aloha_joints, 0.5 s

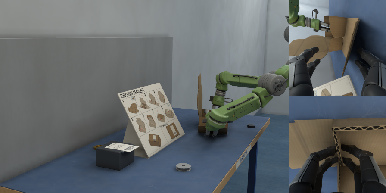R joints -11 -16 59 53 30 -104 -46, 523 -123 856, 19 0 -98, 2 100 0, 0, tips 18 1 141, 18 14 141, -18 9 145, -18 -5 143. L joints 30 20 33 17 110 -126 -72, 541 209 911, 17 -93 -32, -6 31 -95, 100, tips 19 59 147, 18 -58 147, -18 -58 147, -18 58 147. Torso joints 777. Base. Camera 498 2014 1350, 20 -96 -17, -98 -21 0
[0.529, 0.350, 0.568, 0.294, 1.913, -2.202, -1.248, 0.80, 0.019, 0.059, 0.147, 0.018, -0.058, 0.147, -0.018, -0.058, 0.147, -0.018, 0.058, 0.147, -0.188, -0.279, 1.036, 0.928, 0.528, -1.807, -0.797, 0.00, 0.018, 0.001, 0.141, 0.018, 0.014, 0.141, -0.018, 0.009, 0.145, -0.018, -0.005, 0.143, 0.777, 0.000, 0.000, 0.000]

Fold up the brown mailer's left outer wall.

[0.501, 0.746, 0.065, 0.240, 1.988, -2.237, -1.372, 0.80, 0.019, 0.059, 0.147, 0.018, -0.058, 0.147, -0.018, -0.058, 0.147, -0.018, 0.058, 0.147, -0.192, -0.282, 1.015, 0.927, 0.511, -1.777, -0.804, 0.00, 0.018, 0.010, 0.137, 0.018, 0.003, 0.139, -0.018, -0.001, 0.140, -0.018, 0.006, 0.136, 0.775, 0.000, 0.000, 0.000]
